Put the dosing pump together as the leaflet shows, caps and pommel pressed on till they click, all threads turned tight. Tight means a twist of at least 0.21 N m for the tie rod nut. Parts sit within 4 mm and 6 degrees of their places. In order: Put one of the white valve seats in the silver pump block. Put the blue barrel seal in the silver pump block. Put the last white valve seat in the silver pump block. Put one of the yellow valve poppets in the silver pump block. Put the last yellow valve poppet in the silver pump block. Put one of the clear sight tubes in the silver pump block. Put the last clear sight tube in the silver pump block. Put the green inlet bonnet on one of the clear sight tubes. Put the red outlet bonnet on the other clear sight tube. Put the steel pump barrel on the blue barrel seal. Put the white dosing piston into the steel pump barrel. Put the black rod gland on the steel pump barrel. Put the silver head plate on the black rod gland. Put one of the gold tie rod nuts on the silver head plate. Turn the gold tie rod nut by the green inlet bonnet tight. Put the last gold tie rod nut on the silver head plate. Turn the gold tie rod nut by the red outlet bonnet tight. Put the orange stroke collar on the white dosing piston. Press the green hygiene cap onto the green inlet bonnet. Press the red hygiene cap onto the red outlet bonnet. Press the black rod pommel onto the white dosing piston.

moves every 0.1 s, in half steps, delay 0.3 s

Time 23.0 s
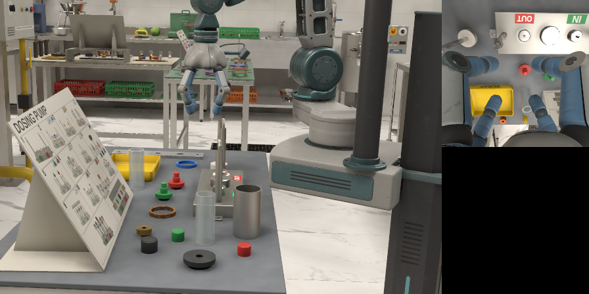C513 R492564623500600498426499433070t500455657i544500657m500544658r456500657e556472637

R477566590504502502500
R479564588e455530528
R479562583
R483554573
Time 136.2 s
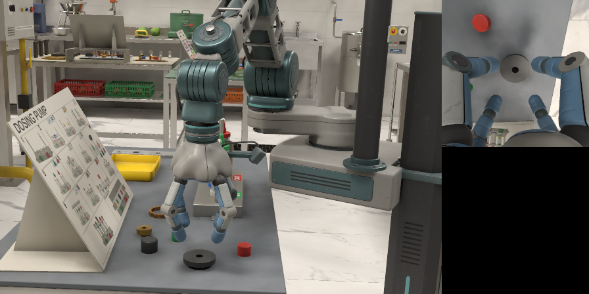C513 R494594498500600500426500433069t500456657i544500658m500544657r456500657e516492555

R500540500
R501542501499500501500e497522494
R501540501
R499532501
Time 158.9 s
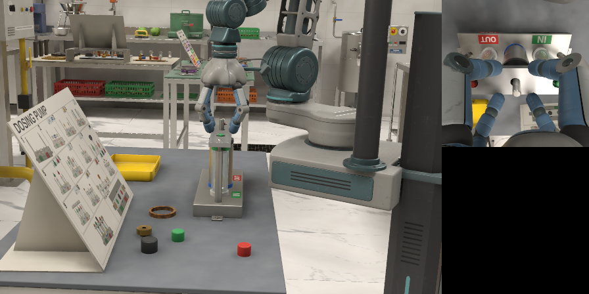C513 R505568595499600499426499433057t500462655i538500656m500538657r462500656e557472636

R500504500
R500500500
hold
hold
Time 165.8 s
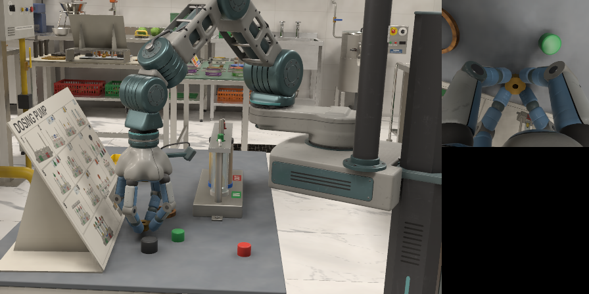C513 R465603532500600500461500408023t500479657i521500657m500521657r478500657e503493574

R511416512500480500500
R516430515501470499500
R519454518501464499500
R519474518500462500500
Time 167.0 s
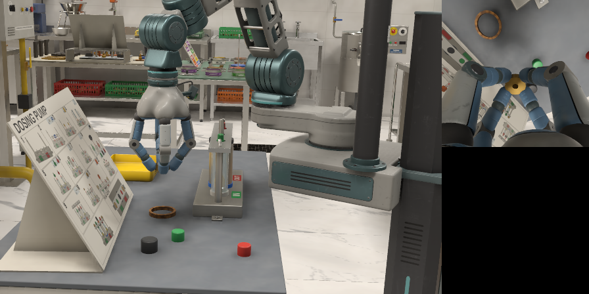C513 R475576540500600500523500403023t500479657i521500657m500521657r478500657e517479590

R519486518500462500500
R519488518500464500500
R519488518500464500500
R522488518501462499500
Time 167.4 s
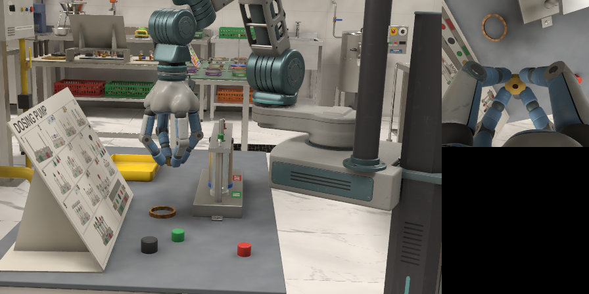C513 R479574544500600500549500413023t500479657i521500657m500521657r478500657e520477594

R519486518501462499500
R519488518500462500500
R519488518500464500500
R522486518500464500500
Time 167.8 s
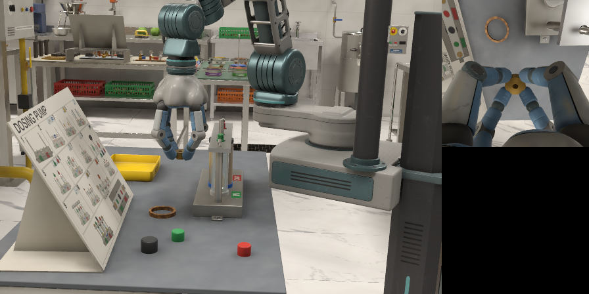C513 R484571548500600500571500430023t500479657i521500657m500521657r478500657e524475599

R521486516500462500500
R519488518499462499500
R519488518500464497500
R519488518501464499500
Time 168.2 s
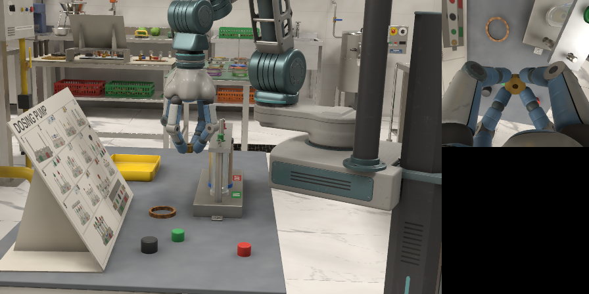C513 R488568551500600500588500452023t500479657i521500657m500521657r478500657e528474604

R521488516500462500500
R522488518500462500500
R521488519500462500500
R519488518500464500500
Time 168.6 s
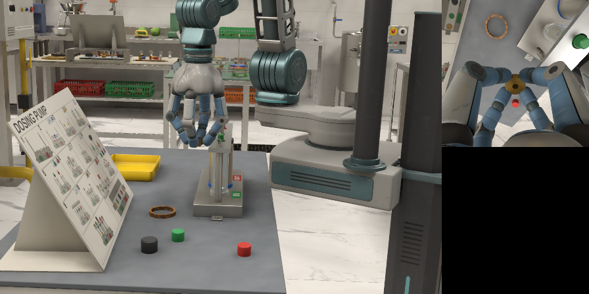C513 R492566555500600500598500479023t500479657i521500657m500521657r478500657e531472608

R519488518500464500500
R519486518500464500500
R521488516501462499500
R521488516501462499500
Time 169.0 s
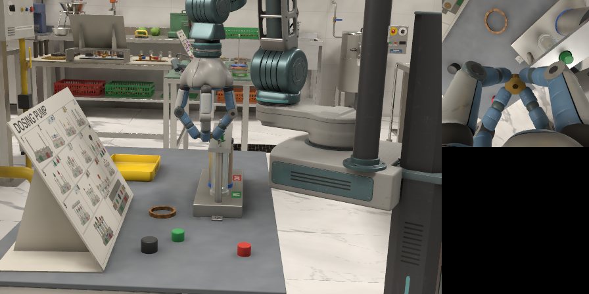C513 R496563559500600500600500506023t500479657i521500657m500521657r478500657e535471614

R518488516500466500500
R518490516500468500500
R515494513500474500500
R511502509500480500500
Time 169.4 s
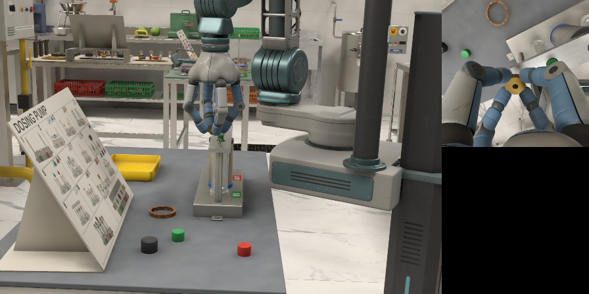C513 R501561562500600500594500533023t500479657i521500657m500521657r478500657e539471618

R505512506500488500500
R503518503
R500514500t500511495m500481490
hold
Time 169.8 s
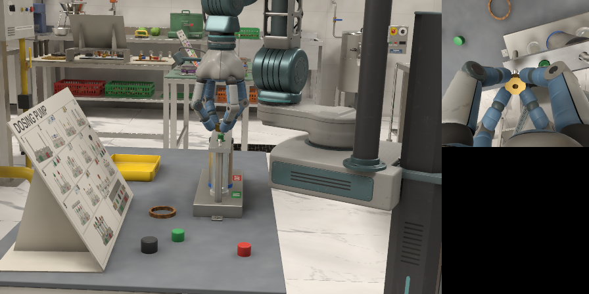C513 R503561565500600500588500547023t500479657i521500657m500521657r478500657e541471621

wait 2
R500500500
R500502497500498500500
R500506497
R500508497
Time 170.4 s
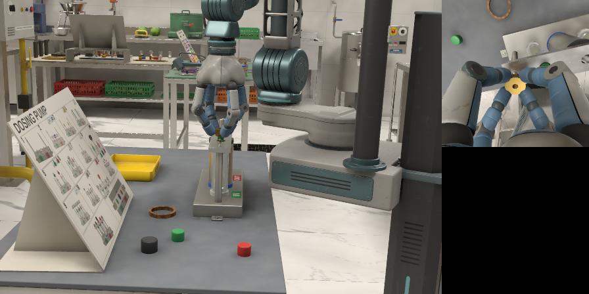C513 R503563565500600500588500547023t500479657i521500657m500521657r478500657e540471620

R500510500
R500510500
R500508500
R501508501
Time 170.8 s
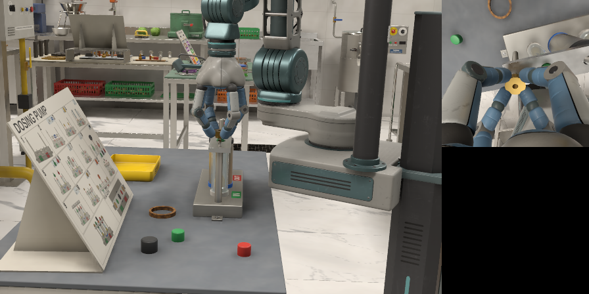C513 R503565564500600500588500548023t500479657i521500657m500521657r478500657e540471619

R500510500
R500510500
R500508500
R500504500
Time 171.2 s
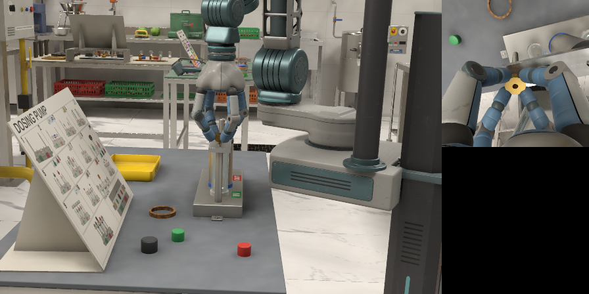C513 R503566564500600500588500548023t500479657i521500657m500521657r478500657e539471619

hold
hold
R500502500500526500500
R500502500500570500500
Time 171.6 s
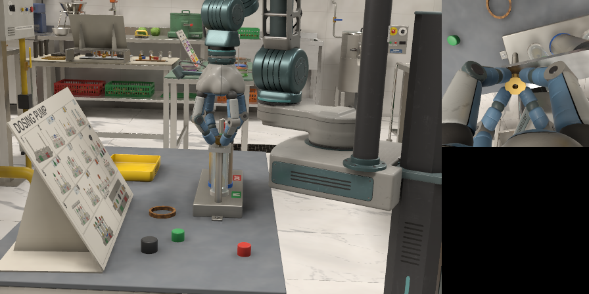C513 R503568564500600500588500548023t500479657i521500657m500521657r479500657e539471618

R500502500500602500500
R500502500500612500500
R500500500500614500500
R500500500500614500500
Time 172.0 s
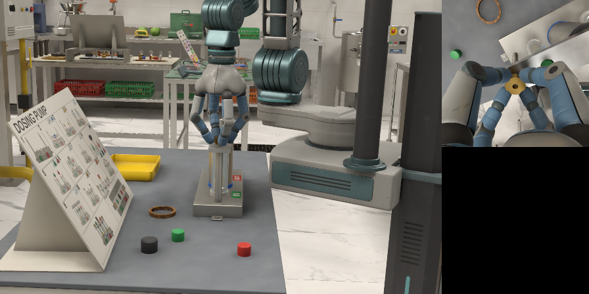C513 R503568564500600500600500507023t500479657i521500657m500521657r479500657e539471618

R499500499500614500500
R499500499500614500500
R499502499500614500500
R500502500500612500500
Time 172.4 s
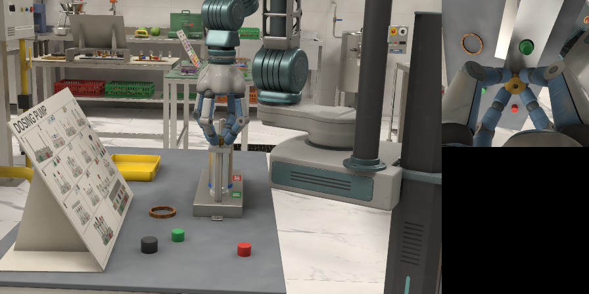C513 R503568564500600500572500431023t500479657i521500657m500521657r479500657e539471618

R500502500500612500500
R499502499499612499500
R500502500499612499500
R500502500501614499500
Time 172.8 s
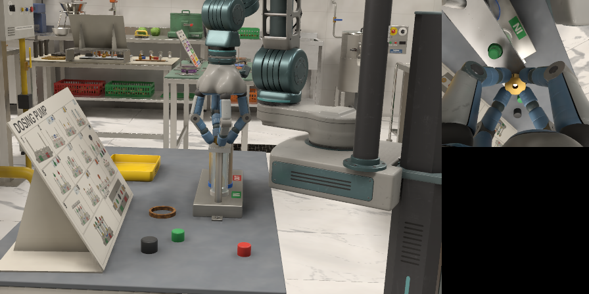C513 R503568564500600500497500400023t500479657i521500657m500521657r479500657e539471618

R500502500501614499500
R500500500500612500500
R500500500500612500500
R500502500500614500500
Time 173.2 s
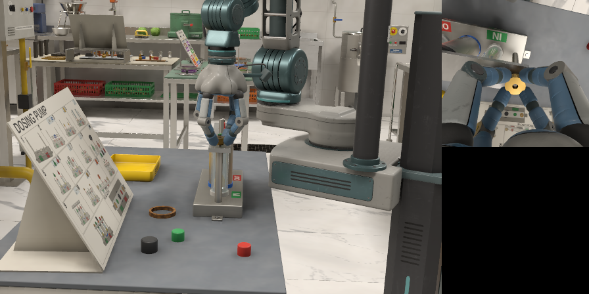C513 R503568564500600500424500435023t500479657i521500657m500521657r478500657e539471618

R500502500500614500500
R500502500500612500500
R500502500499612499500
R500502500500612500500
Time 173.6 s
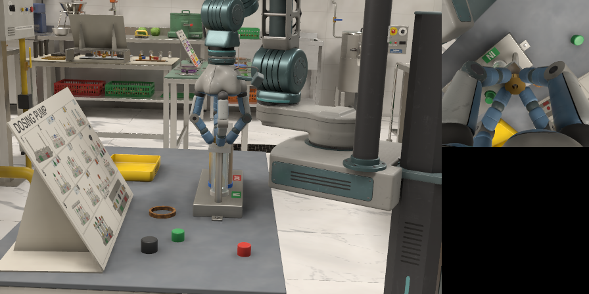C513 R503568564500600500401500513023t500479657i521500657m500521657r478500657e539471618

R500500500500612500500
R500502500500612500500
R500502500500614500500
R500500500500614500500
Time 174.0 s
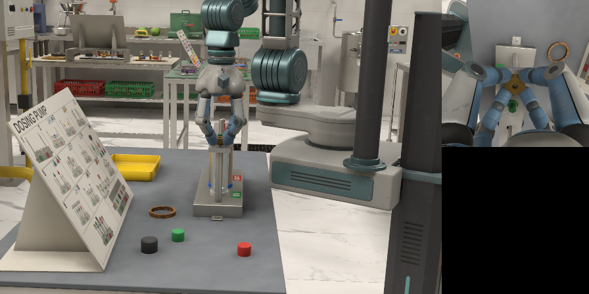C513 R503568564500600500443500582023t500479657i521500657m500521657r478500657e539471618

R500500500500588500500
R500500500500544500500
hold
Rt500510496i483499492r518499491
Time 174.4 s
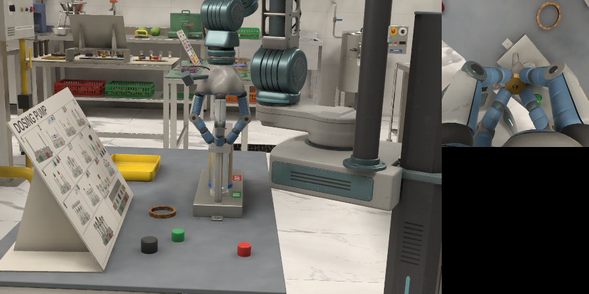C513 R503568564500600500516500599023t500479657i521500657m500521657r478500657e539471618

hold
Rt500505498i491500496m500490496r509500496
Rt500500499i500500499m500501500r499500500
Rt500498500i502500500m500502500r498500500
R500502500t500496500i504500500m500504500r496500500
Rt500496500i504500500m500504500r496500500
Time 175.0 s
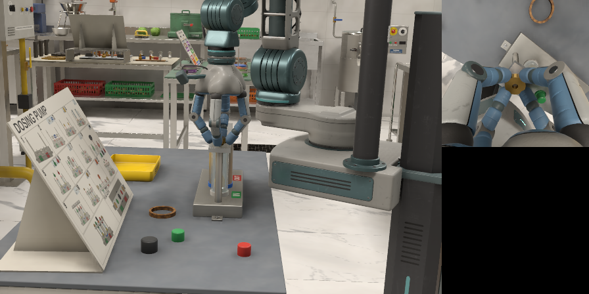C513 R503568564500600500521500598025t500478657i522500657m500522657r478500657e539471618

hold
Rt500498500i503500500m500503500
Rt500498500r498500500
R500500500500474500500i502500500
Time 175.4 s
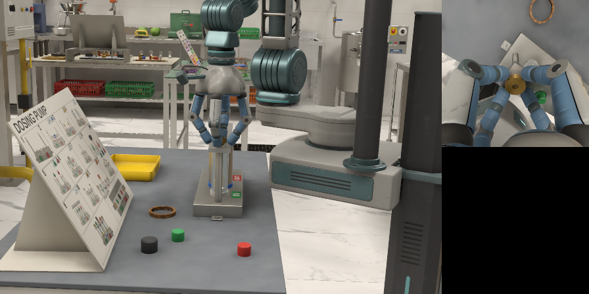C513 R503568564500600500521500598034t500474657i526500657m500527658r473500657e539471618

R500500500500430500500m500501500
R500500500500400500500
R500500500500390500500
R500500500500388500500
R500500500500386500500
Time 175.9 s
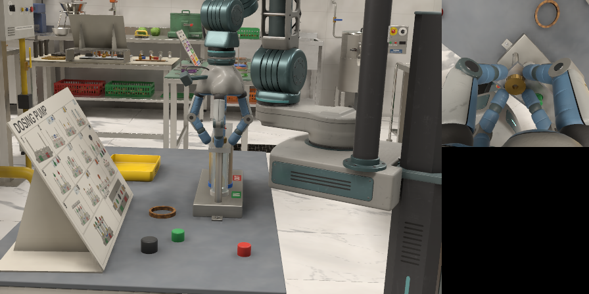C513 R503568564500600500488500599037t500472657i528500657m500528657r472500657e539471618

R500498500500386500500
R500498500500388500500
R500500500500388500500
R500502500500388500500
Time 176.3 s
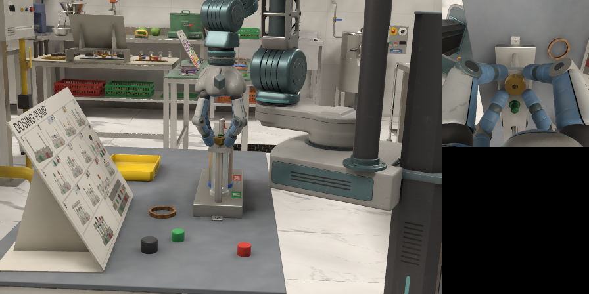C513 R503568564500600500418500558038t500472657i528500657m500528658r472500657e539471618

R500500500500388500500
R500500500500388500500
R501500501501386501500
R500500500501386501500
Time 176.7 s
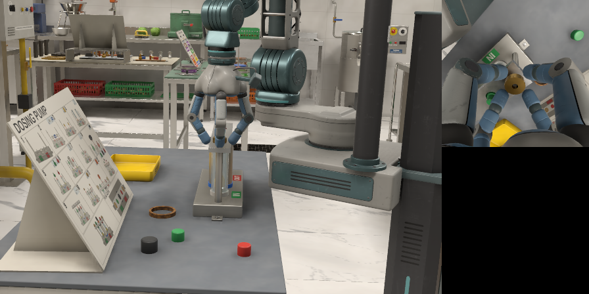C513 R503568564500600500402500479038t500472657i528500657m500528658r472500657e539471618

R501500499500388500500
R500500500500388500500
R501500501501388501500
R501500501501388501500
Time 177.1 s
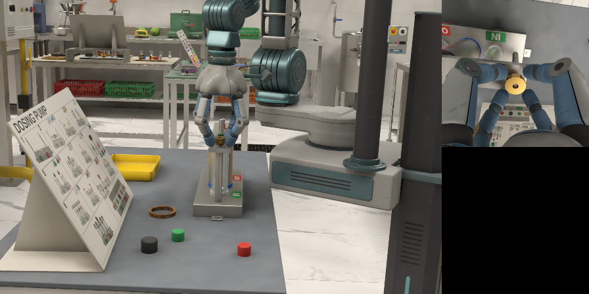C513 R503568564499600500451499413038t500472657i528500657m500528658r472500657e539471618

R500500500500388500500
R499500499500388500500
R500500500501388501500
R500500500501386501500
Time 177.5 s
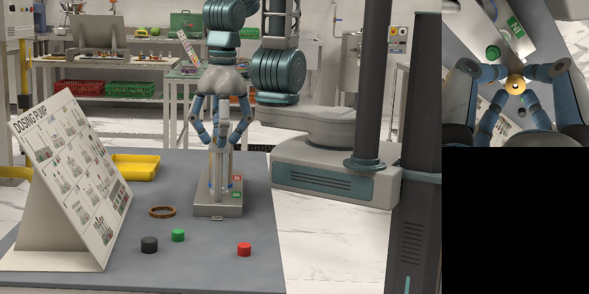C513 R503568564499600499531500405038t500472657i528500657m500528658r472500657e539471619

R500500500501386501500
R500500500500388500500
R500500500500388500500
R500498500500388500500
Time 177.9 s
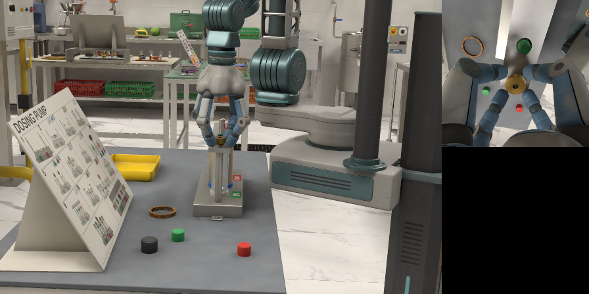C513 R503568564500600499587500450038t500472657i528500657m500528658r472500657e539471618

R500498500501412501500
R500498500501458501500
hold
R500498500500500500500
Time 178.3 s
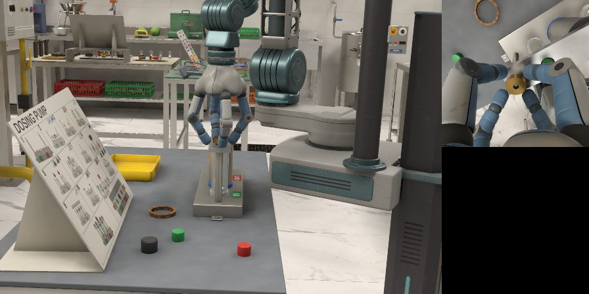C513 R503568564500600499592500538038t500472657i528500657m500528658r472500657e539471618

Rt500504500i496500500m500495500r505500500
hold
Rm500495500
Rt500504500i496500500m500495500r505500500
Rt500504500i496500500m500499500r505500500
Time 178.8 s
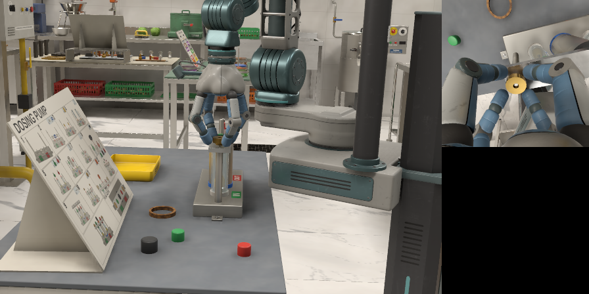C513 R503568564500600500588500548034t500474657i527500657m500527658r473500657e539471618

Rt500504500i496500500r505500500
Rt500501499i497500498m500495497r504500498
Rt500505497i490500495m500487494r510500494
Rt500509495i483500492m500480491r517500491
Rt500511495i482500492m500480491r518500491
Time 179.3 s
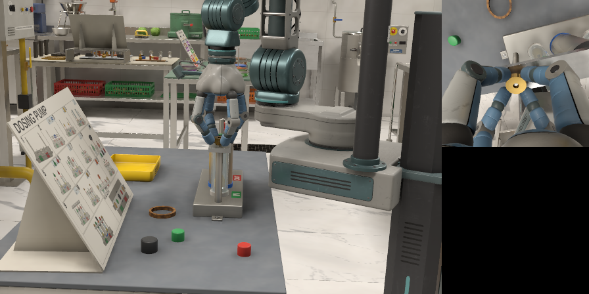C513 R503568564500600500588500548027t500478657i524500658m500524658r478500658e539471618

R500500500500508500500m500481491
R500500500500546500500
R500500500500586500500
R500500500500608500500
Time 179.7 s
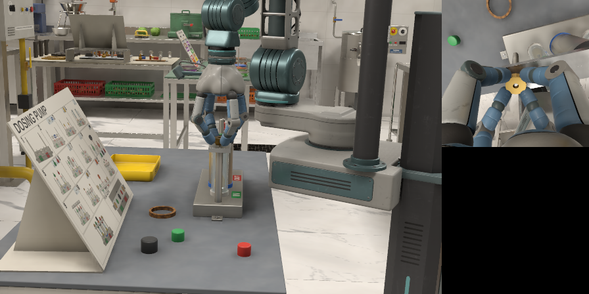C513 R503568564500600500589500546024t500479656i522500657m500522657r479500657e539471618

R500500500500612500500
R500500500500614500500
R500500500500614500500
R500498500500612500500
